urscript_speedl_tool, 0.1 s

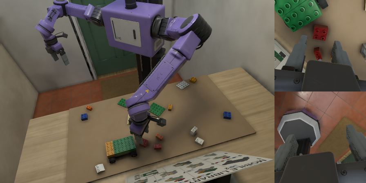R -535 575 878, 0 100 0, -84 0 54, 94. L -43 669 381, 1 100 0, 45 0 89, 48. Base. Camera 754, -7 71 70, 100 10 0

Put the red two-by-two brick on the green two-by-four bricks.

speedl(in_tool([0.000, 0.000, 0.000, 0.00, 0.00, 0.00]), a=5) # right
rq_move(0) # right
speedl(in_tool([-0.007, -0.007, 0.121, 0.00, 0.00, 0.00]), a=5) # left
rq_move(123) # left
set_base([0.000, 0.000, 0.00])
